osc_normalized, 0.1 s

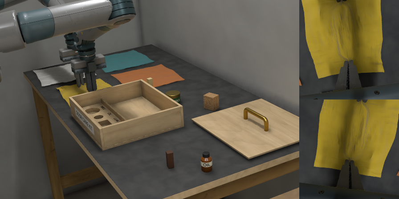R 468 3 14, 0 1 -100, 100 0 0, 3. L 475 186 14, 0 -1 -100, -100 0 0, 3. Base. Camera -74 -1775 741, 38 85 -38, 90 -44 -9

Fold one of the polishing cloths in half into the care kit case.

[0.001, 0.000, 0.034, 0.000, 0.000, 0.000, 1.00, -0.002, 0.000, 0.031, 0.000, 0.000, 0.000, 1.00, 0.000, 0.000, 0.000]
